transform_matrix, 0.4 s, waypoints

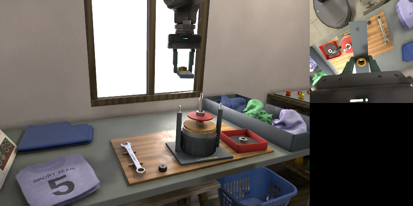R 608 172 331, 0 0 -100, 45 89 0, 42. Base. Camera -19 618 423, 85 -45 -28, -47 -88 2
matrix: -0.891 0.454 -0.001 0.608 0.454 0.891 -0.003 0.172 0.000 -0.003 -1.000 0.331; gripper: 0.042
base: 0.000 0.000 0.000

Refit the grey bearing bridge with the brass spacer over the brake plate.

matrix: -0.293 0.956 -0.004 0.574 0.956 0.293 -0.001 0.121 0.000 -0.004 -1.000 0.316; gripper: 0.032
